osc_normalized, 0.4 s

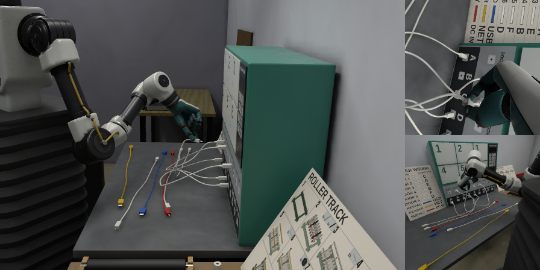R 380 -408 984, -9 -59 -80, 98 10 -19, 1, tips 13 36 124, 16 58 126, 6 45 63, -10 43 56, -22 42 51. Base. Camera -660 -1232 1386, 77 58 -28, 61 -79 2

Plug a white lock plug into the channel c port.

[0.162, -0.005, 0.043, -0.037, 0.014, 0.435, 1.00, 0.000, 0.000, 0.000, 0.000, 0.000, 0.000, 0.000, 0.000, 0.000, 0.000, 0.000, 0.000, 0.000, 0.000, 0.000, 0.000, 0.000, 0.000]
